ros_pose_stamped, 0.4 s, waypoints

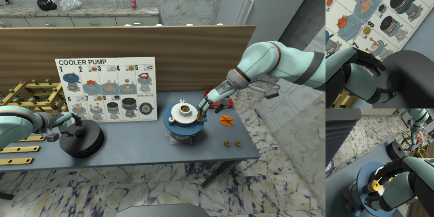R 425 -179 205, 1 -2 -100, -17 99 -2, 34, tips 12 16 104, 20 63 105, 6 62 105. L 440 330 103, 0 0 -100, -99 17 0, 36, tips 13 -15 104, 20 -63 105, 5 -63 105. Base. Head -2 41. Camera 150 -3 551, 65 -3 -76, -4 -100 1
right_pose: {position: {x: 0.4252, y: -0.1793, z: 0.2049}, orientation: {x: -0.085, y: 0.996, z: -0.008, w: 0.002}}
right_gripper: {position: 0.0337}
right_thumb: {thumb_x: 0.0125, thumb_y: 0.0162, thumb_z: 0.1043}
right_index: {index_x: 0.0198, index_y: 0.0625, index_z: 0.1053}
right_middle: {middle_x: 0.0057, middle_y: 0.0624, middle_z: 0.1054}
left_pose: {position: {x: 0.4398, y: 0.3304, z: 0.1027}, orientation: {x: 0.644, y: -0.765, z: -0.001, w: 0.001}}
left_gripper: {position: 0.0360}
left_thumb: {thumb_x: 0.0131, thumb_y: -0.0149, thumb_z: 0.1040}
left_index: {index_x: 0.0204, index_y: -0.0634, index_z: 0.1052}
left_middle: {middle_x: 0.0050, middle_y: -0.0634, middle_z: 0.1051}
base: {forward: 0.0000, left: 0.0000, turn_left: 0.000}
head: {pan: -0.041, tilt: 0.717}

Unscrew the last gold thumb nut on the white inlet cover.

right_pose: {position: {x: 0.4299, y: -0.1546, z: 0.2036}, orientation: {x: 0.242, y: 0.970, z: -0.001, w: 0.001}}
right_thumb: {thumb_x: 0.0126, thumb_y: 0.0155, thumb_z: 0.1044}
right_index: {index_x: 0.0197, index_y: 0.0624, index_z: 0.1053}
right_middle: {middle_x: 0.0057, middle_y: 0.0618, middle_z: 0.1054}
left_pose: {position: {x: 0.4401, y: 0.3301, z: 0.1027}, orientation: {x: 0.644, y: -0.765, z: -0.001, w: 0.000}}
left_thumb: {thumb_x: 0.0129, thumb_y: -0.0149, thumb_z: 0.1040}
left_index: {index_x: 0.0203, index_y: -0.0640, index_z: 0.1052}
left_middle: {middle_x: 0.0048, middle_y: -0.0631, middle_z: 0.1049}
base: {forward: 0.0000, left: -0.0001, turn_left: 0.000}
